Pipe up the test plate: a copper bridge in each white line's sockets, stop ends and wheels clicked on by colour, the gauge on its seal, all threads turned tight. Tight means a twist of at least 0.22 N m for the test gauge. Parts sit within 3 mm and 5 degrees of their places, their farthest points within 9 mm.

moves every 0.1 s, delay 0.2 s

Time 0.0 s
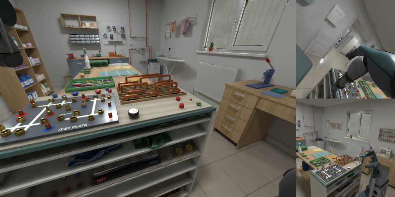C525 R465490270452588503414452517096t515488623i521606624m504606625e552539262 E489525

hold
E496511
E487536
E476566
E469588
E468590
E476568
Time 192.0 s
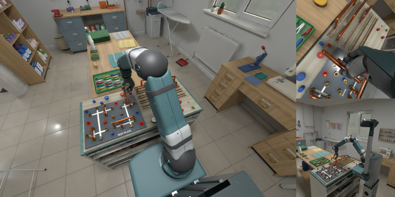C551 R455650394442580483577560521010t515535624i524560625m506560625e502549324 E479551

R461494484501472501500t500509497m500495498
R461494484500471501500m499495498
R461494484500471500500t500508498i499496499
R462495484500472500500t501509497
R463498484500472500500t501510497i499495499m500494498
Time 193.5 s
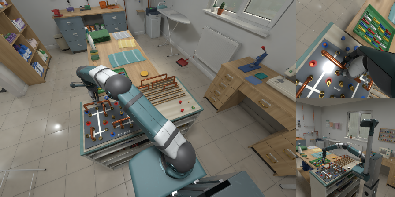C551 R407659372515579441481561577011t515534624i524559625m507560625e472574325 E479551

R500506500500497500500
hold
R501500500
hold
hold
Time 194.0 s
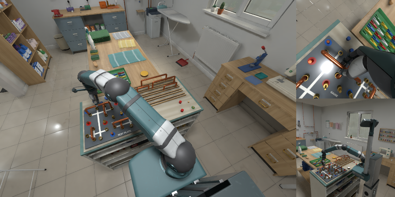C551 R407665371522579443473561575011t515534624i524559625m507560625e471578326 E479551

hold
R501505500500501500500
R501509500500502500500
R501509500
R500505500
R500503500
R500502500
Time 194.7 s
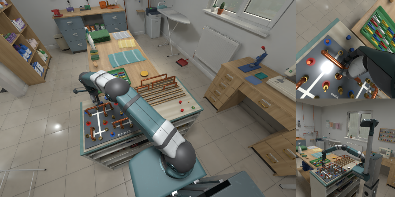C551 R407668371521579443474561575011t515534624i524559625m507560625e470578326 E479551

R501501501
R501500501500501499500
R500500501
R499501501500500500500t501507498
R499501500
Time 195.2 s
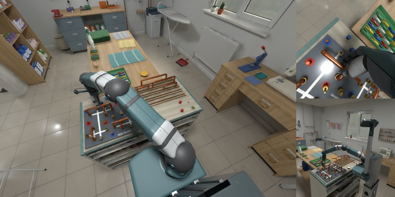C551 R407669372520579442475561575011t515534624i524559625m507560625e470579327 E479551

R499500498
R500500498
R501500498
R502501500
R502500502
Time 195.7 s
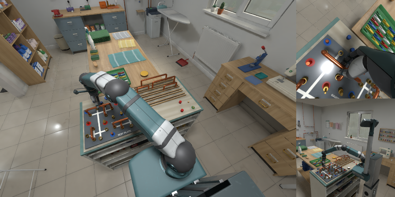C551 R407670372520579442475561575011t515533624i524559625m507560625e470580326 E479551

R500500502
R499500502
R498501500
R499500498
R500501498
